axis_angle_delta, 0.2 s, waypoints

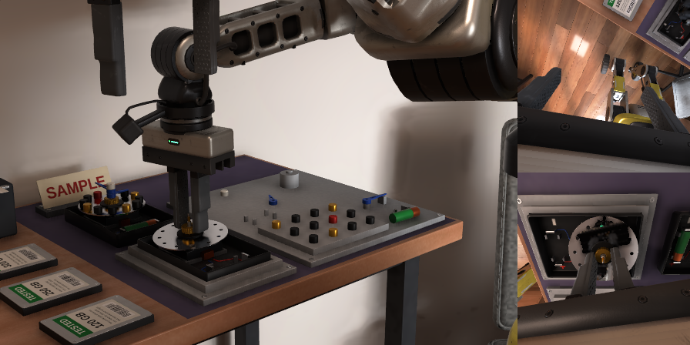R 458 46 906, -1 -1 -100, 100 -3 -1, 20. L 297 271 1142, 0 0 -100, 0 -100 0, 110. Base. Camera -190 824 1266, 55 -79 -28, -82 -57 -1

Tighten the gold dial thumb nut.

right position: 0.1 0.2 -0.1; rotation: 0.01 -0.01 -1.00 51.6; gripper: 1.4
left position: 0.1 0.0 -0.1
base: 0.0 0.0 0.0
